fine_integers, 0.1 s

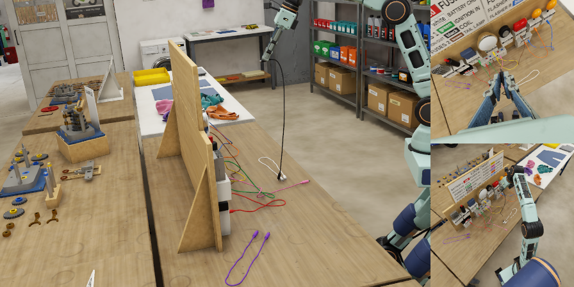R 610 -127 550, 48 6 -87, 13 -99 0, 10. Base. Camera 409 1638 855, 23 -91 -34, -97 -21 -10
60978,-12658,54965,-30045,-2049,-7810,1039,0,0,0

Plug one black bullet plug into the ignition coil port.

61064,-12769,54865,-30027,-2048,-7775,0,-15,9,0
